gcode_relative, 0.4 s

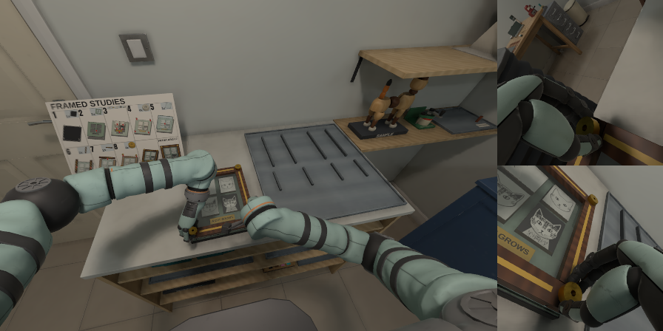R 389 -93 57, 0 1 -100, 98 -21 -1, 17, tips 12 24 104, 21 54 105, 5 53 106. L 384 88 55, -1 0 -100, 89 -45 -1, 17, tips 13 -24 104, 20 -53 105, 5 -54 106. Base. Head -12 42. Camera 107 -17 592, 68 -15 -72, -20 -98 1

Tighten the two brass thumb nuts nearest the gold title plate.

T1 G91 G1 X0.8 Y-0.3 Z0.9 A0.0 B0.1 C4.2 S19.9
T1 M100 (thumb) -1.2 -13.4 2.8
T1 M100 (index) 1.3 8.3 1.7
T1 M100 (middle) -0.1 6.8 1.6
T2 G91 G1 X0.3 Y0.5 Z0.7 A-0.1 B-0.3 C4.0 S19.6
T2 M100 (thumb) 3.5 13.8 3.4
T2 M100 (index) 1.2 -7.4 1.0
T2 M100 (middle) 0.2 -10.5 3.3
